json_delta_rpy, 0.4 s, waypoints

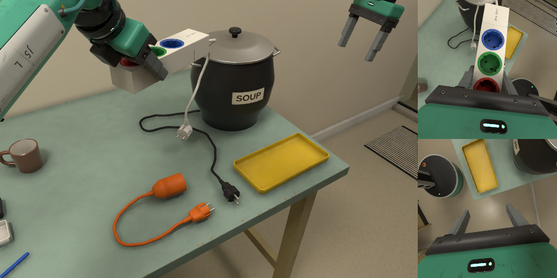R 607 -490 311, 4 25 -97, 98 -20 -1, 84. L 686 45 376, 20 -56 -80, -95 -32 -2, 55. Camera 172 277 655, 63 -46 -63, -58 -82 1

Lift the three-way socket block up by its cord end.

{"right": {"position": {"x": -0.2, "y": 0.5, "z": -0.3}}, "left": {"position": {"x": -32.3, "y": -32.8, "z": 11.0}, "rotation": {"roll": -0.6, "pitch": 0.2, "yaw": -5.6}, "grip": 0.40}}
